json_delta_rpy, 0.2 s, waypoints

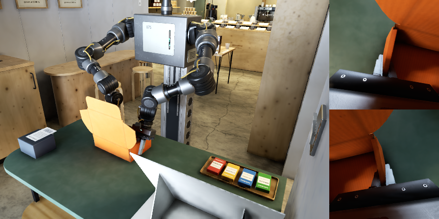R 542 -54 26, 42 0 -91, -1 -100 0, 9. L 543 176 25, 39 0 -92, -1 -100 0, 8. Base. Camera 1262 775 672, -77 -49 -42, -55 84 2

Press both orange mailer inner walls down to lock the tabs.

{"right": {"position": {"x": 0.0, "y": 0.1, "z": -8.2}, "rotation": {"roll": 0.0, "pitch": -0.8, "yaw": 0.0}, "grip": 0.08}, "left": {"position": {"x": 0.8, "y": 0.0, "z": -0.2}, "rotation": {"roll": -0.1, "pitch": -0.3, "yaw": -0.2}, "grip": 0.00}}
